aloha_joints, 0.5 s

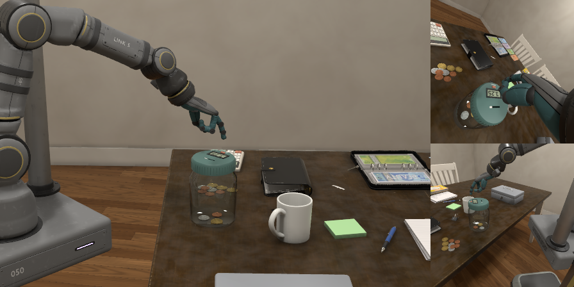R joints -78 8 1 109 -23 29 36, 173 454 205, 0 0 -100, 50 87 0, 0, tips 27 65 79, 24 93 102, 5 34 54. Torso joints 490. Camera 1306 -638 752, -67 67 -33, 70 71 1
[-1.361, 0.140, 0.012, 1.904, -0.406, 0.515, 0.621, 0.00, 0.027, 0.065, 0.079, 0.024, 0.093, 0.102, 0.005, 0.034, 0.054, 0.490]

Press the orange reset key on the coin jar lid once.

[-1.323, 0.154, 0.029, 1.924, -0.343, 0.451, 0.498, 0.00, 0.027, 0.065, 0.079, 0.024, 0.093, 0.101, 0.005, 0.034, 0.054, 0.490]
